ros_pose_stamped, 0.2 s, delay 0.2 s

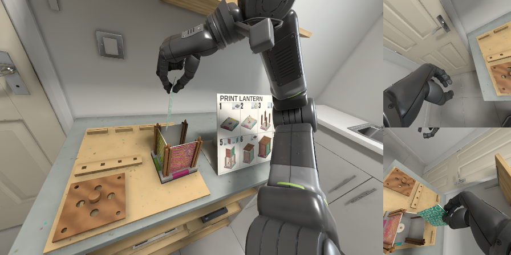R 426 -273 297, 32 -16 -94, 65 76 9, 0, tips 15 41 124, 23 53 125, 5 52 125, -10 42 56, -22 41 51. L 438 143 232, 0 0 -100, -100 0 0, 15, tips 15 -32 124, 24 -61 125, 6 -62 125, -10 -40 66, -21 -39 59. Base. Head -46 24. Camera 185 -68 399, 51 -66 -55, -70 -69 18
right_pose: {position: {x: 0.4256, y: -0.2732, z: 0.2967}, orientation: {x: 0.349, y: 0.920, z: -0.017, w: 0.179}}
right_gripper: {position: 0.0000}
right_thumb: {thumb_x: 0.0147, thumb_y: 0.0408, thumb_z: 0.1238}
right_index: {index_x: 0.0228, index_y: 0.0535, index_z: 0.1246}
right_middle: {middle_x: 0.0055, middle_y: 0.0524, middle_z: 0.1250}
right_ring: {ring_x: -0.0101, ring_y: 0.0425, ring_z: 0.0562}
right_little: {little_x: -0.0217, little_y: 0.0414, little_z: 0.0509}
left_pose: {position: {x: 0.4375, y: 0.1431, z: 0.2318}, orientation: {x: -0.707, y: 0.707, z: 0.000, w: 0.000}}
left_gripper: {position: 0.0146}
left_thumb: {thumb_x: 0.0152, thumb_y: -0.0319, thumb_z: 0.1240}
left_index: {index_x: 0.0240, index_y: -0.0612, index_z: 0.1254}
left_middle: {middle_x: 0.0065, middle_y: -0.0617, middle_z: 0.1254}
left_ring: {ring_x: -0.0100, ring_y: -0.0402, ring_z: 0.0658}
left_little: {little_x: -0.0213, little_y: -0.0390, little_z: 0.0594}
base: {forward: 0.0000, left: 0.0000, turn_left: 0.000}
head: {pan: -0.811, tilt: 0.423}

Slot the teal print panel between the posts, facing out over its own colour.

right_pose: {position: {x: 0.4011, y: -0.3195, z: 0.3033}, orientation: {x: 0.202, y: 0.967, z: 0.003, w: 0.154}}
right_thumb: {thumb_x: 0.0151, thumb_y: 0.0549, thumb_z: 0.1186}
right_index: {index_x: 0.0215, index_y: 0.0474, index_z: 0.1223}
right_middle: {middle_x: 0.0053, middle_y: 0.0441, middle_z: 0.1204}
right_ring: {ring_x: -0.0106, ring_y: 0.0420, ring_z: 0.0567}
right_little: {little_x: -0.0210, little_y: 0.0405, little_z: 0.0516}
left_pose: {position: {x: 0.4377, y: 0.1431, z: 0.2317}, orientation: {x: -0.707, y: 0.707, z: 0.000, w: 0.000}}
left_thumb: {thumb_x: 0.0152, thumb_y: -0.0318, thumb_z: 0.1238}
left_index: {index_x: 0.0240, index_y: -0.0613, index_z: 0.1254}
left_ring: {ring_x: -0.0101, ring_y: -0.0402, ring_z: 0.0656}
left_little: {little_x: -0.0211, little_y: -0.0397, little_z: 0.0585}
base: {forward: -0.0001, left: 0.0000, turn_left: 0.000}
